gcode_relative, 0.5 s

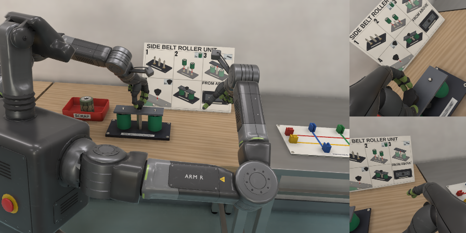R 539 -320 202, 8 57 -82, 99 -14 0, 96, tips 15 -10 124, 23 102 126, 7 104 125, -10 41 66, -21 39 60. L 520 -36 129, 0 -1 -100, -100 -4 0, 36, tips 15 -21 124, 24 -72 125, 7 -72 125, -10 -42 61, -22 -39 56. Base. Camera -345 -558 643, 80 34 -49, 42 -91 5

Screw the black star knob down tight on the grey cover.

T1 G91 G1 X0.1 Y-0.4 Z-0.2
T2 G91 G1 X0.3 Y0.3 Z-0.1 A0.0 B-0.2 C58.9 S31.9
T2 M100 (index) 0.0 4.7 0.0
T2 M100 (middle) -1.0 4.7 0.1
T2 M100 (ring) 0.0 1.9 4.1
T2 M100 (little) 0.6 0.1 3.3
